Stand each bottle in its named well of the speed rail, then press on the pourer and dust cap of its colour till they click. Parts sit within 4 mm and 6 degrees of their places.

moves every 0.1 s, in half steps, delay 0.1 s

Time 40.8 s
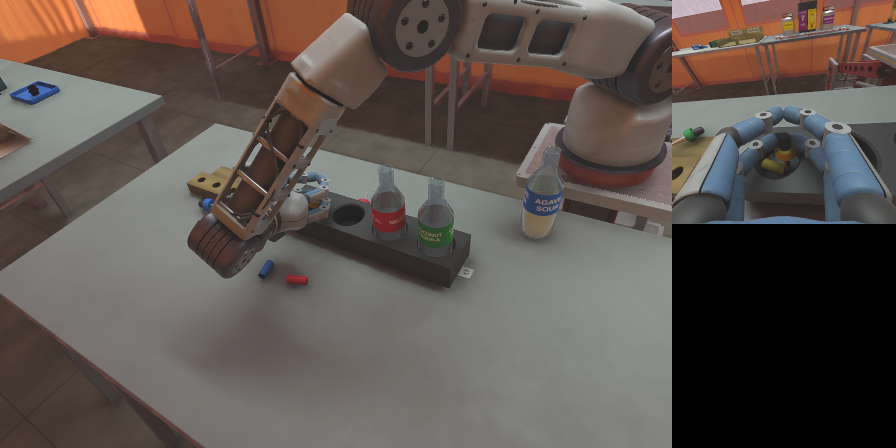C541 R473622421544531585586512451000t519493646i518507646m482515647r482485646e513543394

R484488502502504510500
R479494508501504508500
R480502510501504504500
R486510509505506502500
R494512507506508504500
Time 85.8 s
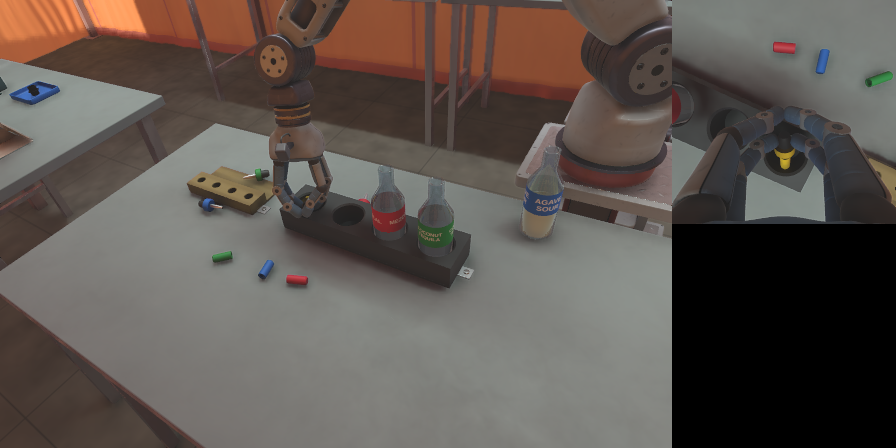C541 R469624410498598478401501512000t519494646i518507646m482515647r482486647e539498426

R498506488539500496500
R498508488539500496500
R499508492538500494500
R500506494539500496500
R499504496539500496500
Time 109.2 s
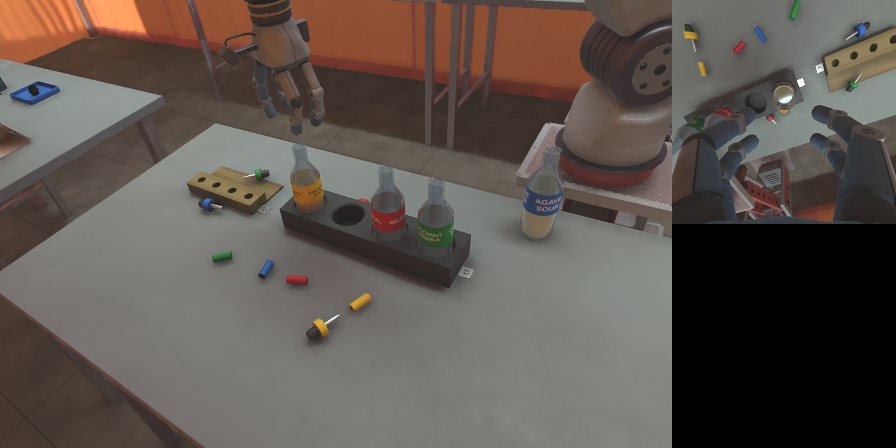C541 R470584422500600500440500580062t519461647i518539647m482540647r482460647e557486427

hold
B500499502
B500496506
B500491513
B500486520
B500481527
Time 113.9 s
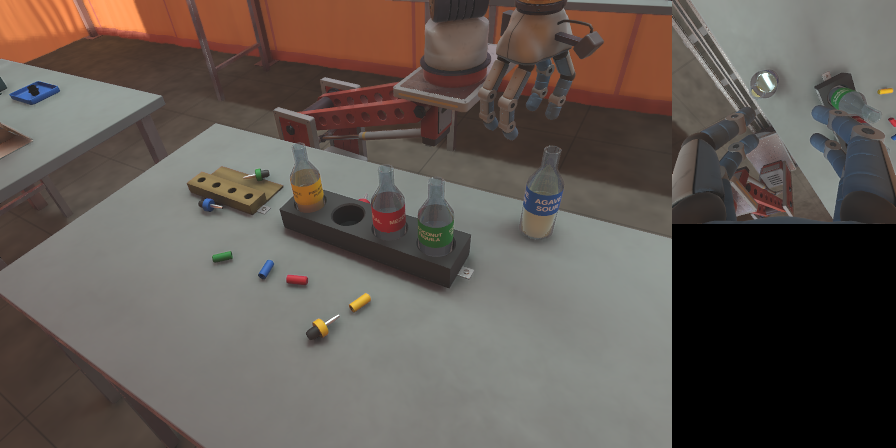C541 R558586403500600500414500450062t519461647i518539647m482540647r482460647e559486490

R548526493500506500500
R538520494500506500500
R526514497
hold
hold
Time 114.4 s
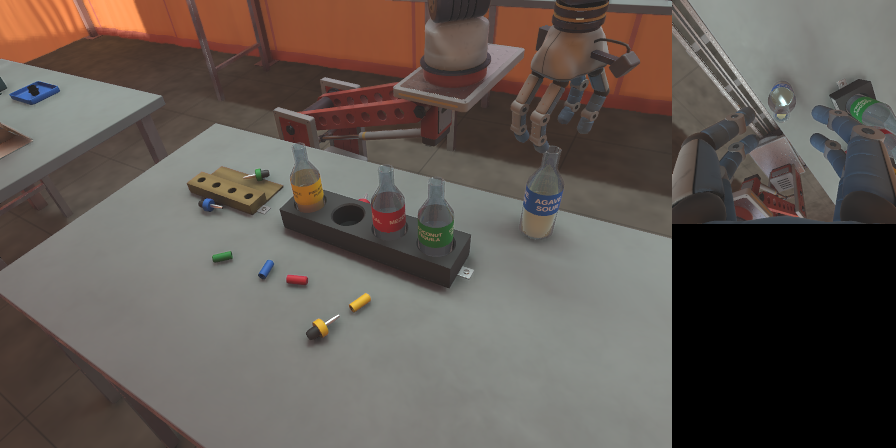C541 R569592402499600500411499454062t519461647i518539647m482540647r482460647e563488486

R500500500
hold
hold
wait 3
R500518500
R499540498499502498500
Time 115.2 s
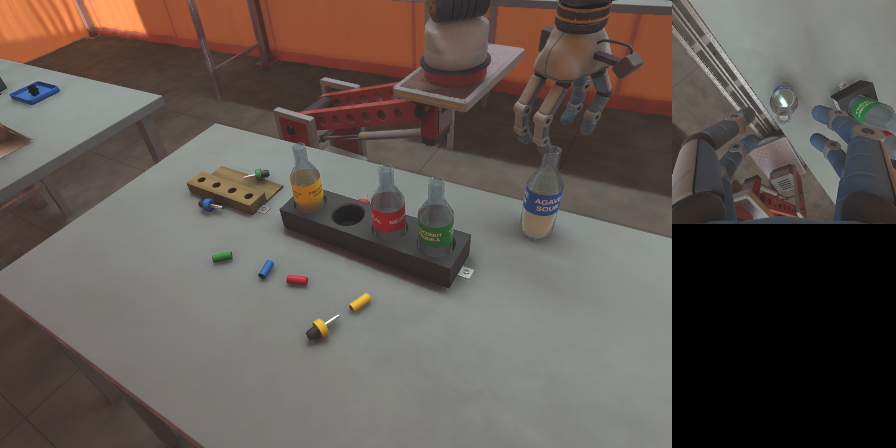C541 R569592402500600500411500454062t519461647i518539647m482540647r482460647e563489486

R500570500
R500590500
R500590500
R500576500
R500550500
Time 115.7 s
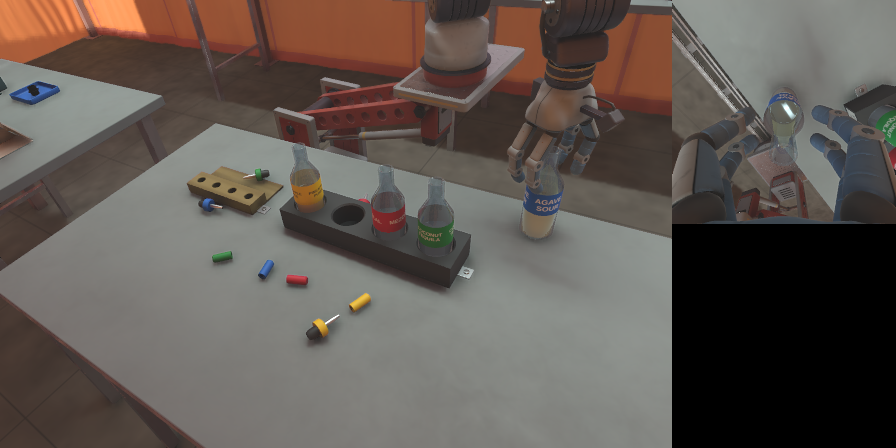C541 R569612401500600500411500455062t519461647i518539647m482540647r482460647e564494478

R500528500
hold
R500502500
hold
Rt500504500i500496500m500496500r500504500
Rt500507500i500493500m500493500r500507500
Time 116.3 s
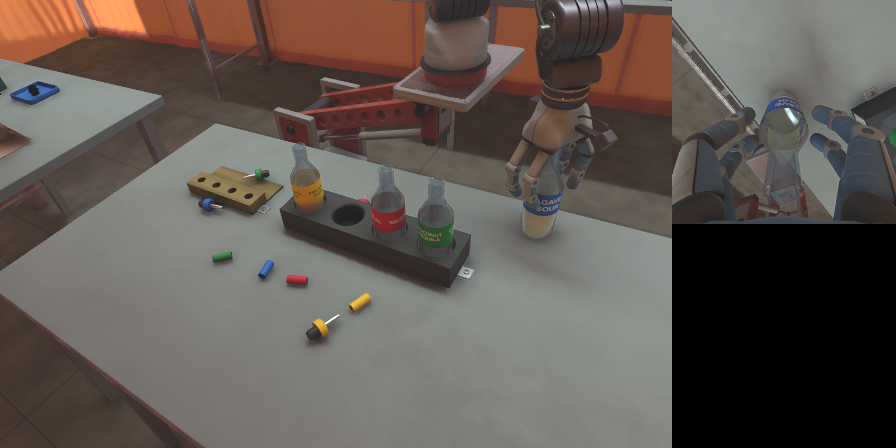C541 R569617401500600500411500455062t519461647i518539647m482540647r482460647e564496475

Rt500510500i500490500m500490500r500510500
Rt500511500i500489500m500489500r500511500
Rt500504499i500495499m500495499r500505499
Rt500514496i500480494m500479494r500521494
Rt500525490i500465485m500465485r500535485
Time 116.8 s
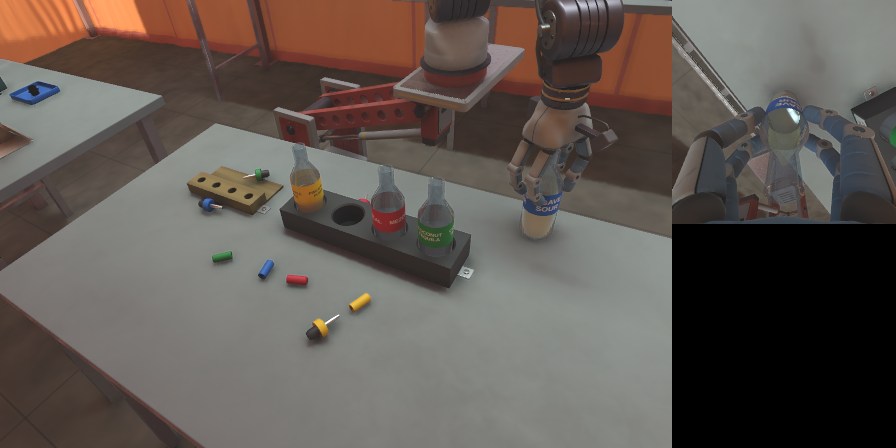C541 R569617401500600500411500455039t519472646i518528646m482528646r482472646e564496475

Rt500532486i500456478m500457478r500543478
Rt500530487i500459480m500459480r500541480
Rt499522492i500468487m500468487r500532487
Rm500469487r500531487
hold
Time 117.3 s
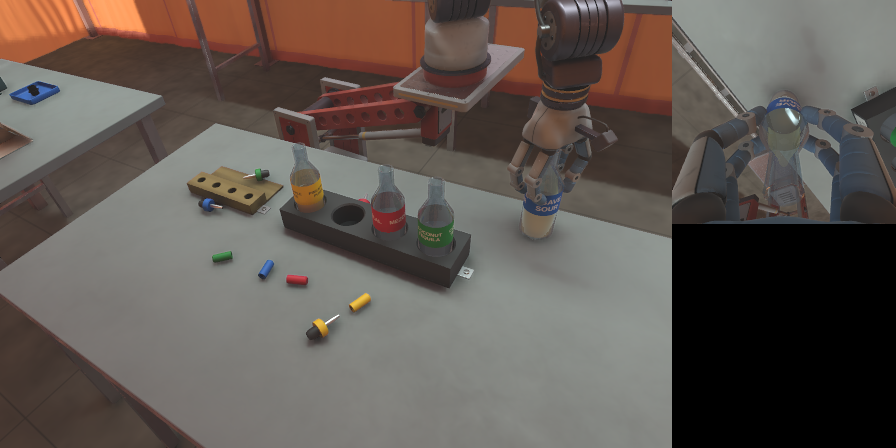C541 R569618401500600500411500455035t519475646i518526646m482526646r482474646e564496475

hold
hold
hold
hold
R500496500
hold
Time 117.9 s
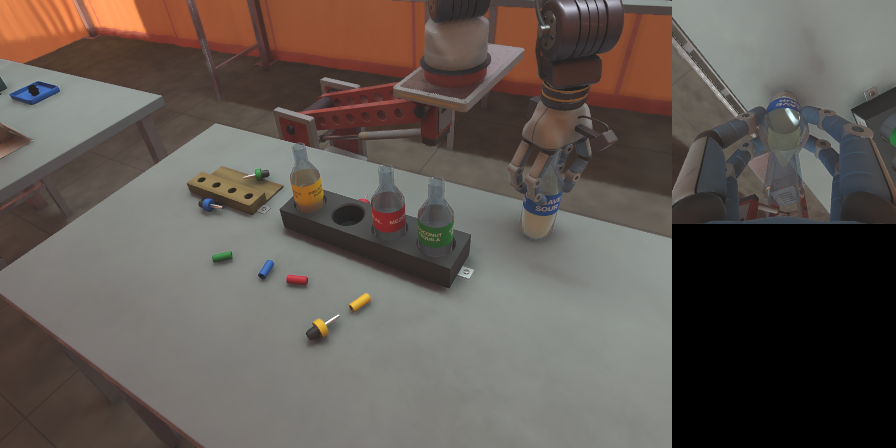C541 R569617401500600500411500455036t519474646i518526646m482526646r482474646e564496475

hold
hold
R500486500
R498472501
R484458502
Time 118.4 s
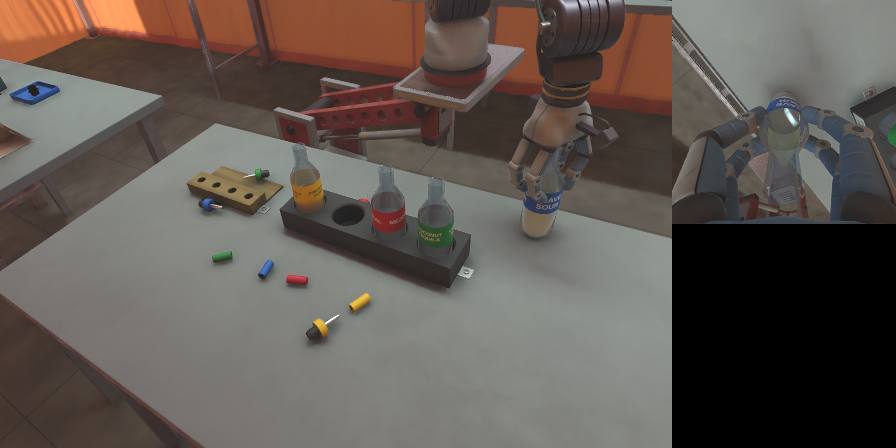C541 R569615401500600500411500455036t519474646i518526646m482526646r482474646e564495476

R468452506t499524491i500466486m500467486r500533486
R445456514t499527489i500462482m500463483r500537483
R427468523t499530486i500458478m500459479r501541479
R411480531t499531486i501457477m501457478r501543478
R408488539
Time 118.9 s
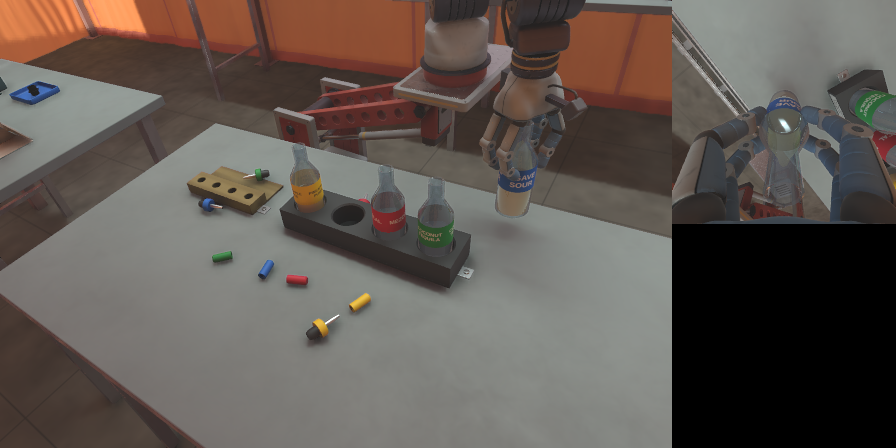C541 R556606405501600500411500455035t519475646i518526646m482526646r482474646e559491482

R407490541
R407490543
R407488541
R407488537
R405488531
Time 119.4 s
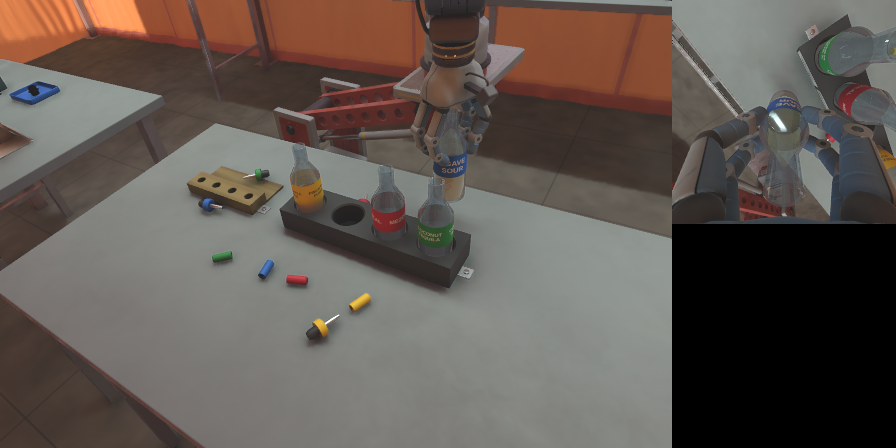C541 R531603416501600499411500455035t519475646i518526646m482526646r482475646e549487490

R404488523
R401488509
R402490496
R403490481
R408490470
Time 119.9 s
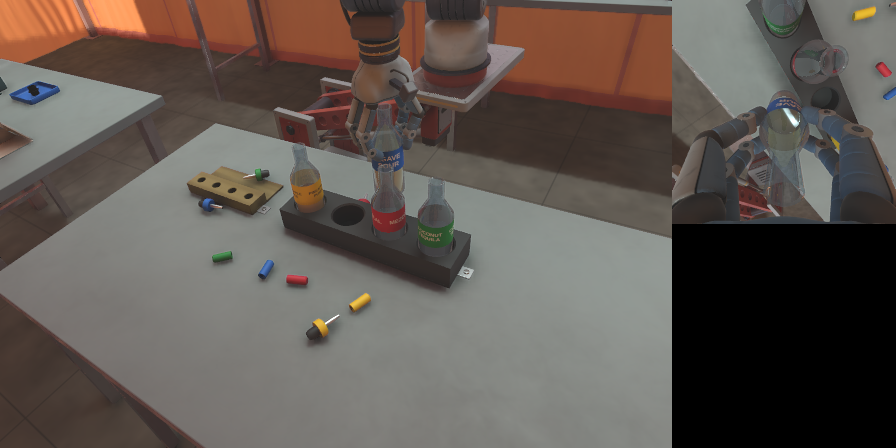C541 R505601419501600500411501455035t519475646i518526646m482526646r482475646e539488492

R421498466
R438504466
R460510472
R479510484
R492506495
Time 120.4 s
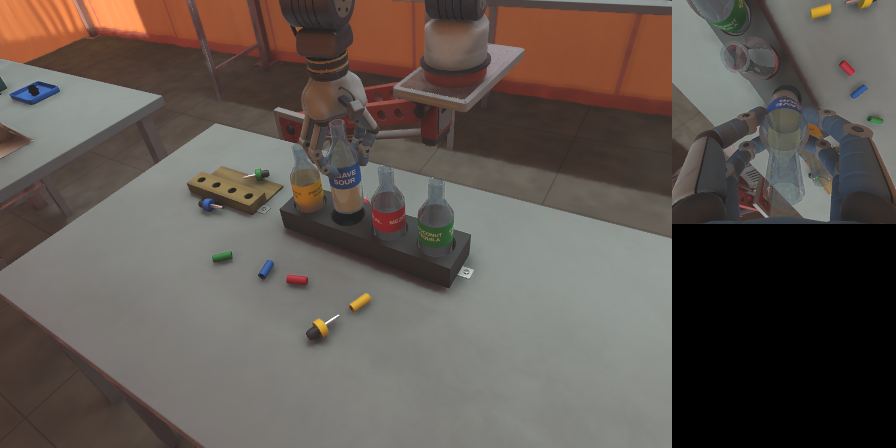C541 R488601410501600500411501455035t519475646i518526646m482526646r482475646e529495484

R497500499
hold
hold
hold
hold
